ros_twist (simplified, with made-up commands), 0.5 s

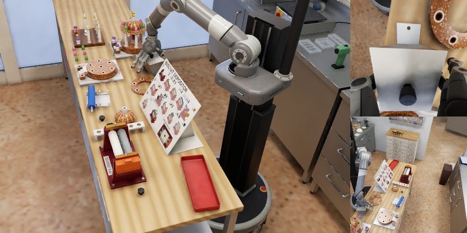R 82 -646 36, 4 -1 -100, 99 -15 4, 86, tips 0 -58 176, 30 103 173, 0 52 179, -30 108 170. Base. Camera 1413 928 1333, -54 -55 -64, -74 67 5

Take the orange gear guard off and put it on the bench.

twist: {linear: {x: -0.001, y: 0.000, z: 0.082}, angular: {x: 0.00, y: 0.00, z: 0.00}}
gripper: {position: 0.125}
thumb: {thumb_x: 0.000, thumb_y: -0.012, thumb_z: 0.001}
index: {index_x: 0.000, index_y: 0.023, index_z: -0.019}
middle: {middle_x: 0.000, middle_y: 0.024, middle_z: 0.000}
ring: {ring_x: 0.000, ring_y: 0.018, ring_z: -0.016}
cmd_vel: {linear: {x: 0.000, y: 0.000}, angular: {z: 0.000}}
